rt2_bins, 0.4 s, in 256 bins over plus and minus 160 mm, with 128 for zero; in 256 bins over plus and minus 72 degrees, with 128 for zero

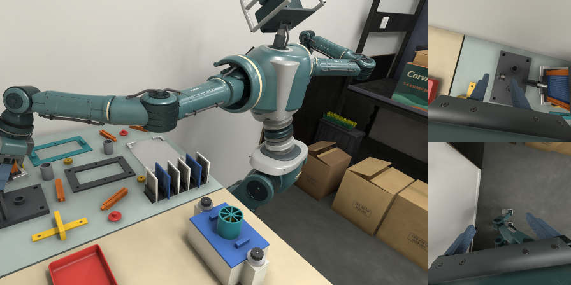R 101 -469 217, 0 0 -100, -98 -17 0, 110. L 306 815 148, 11 41 -90, 96 -26 0, 44. Base. Camera -401 967 613, 49 -72 -49, -79 -60 11

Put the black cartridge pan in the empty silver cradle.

0 128 128 128 128 128 128 0 130 127 121 128 128 128 152 128 128 128
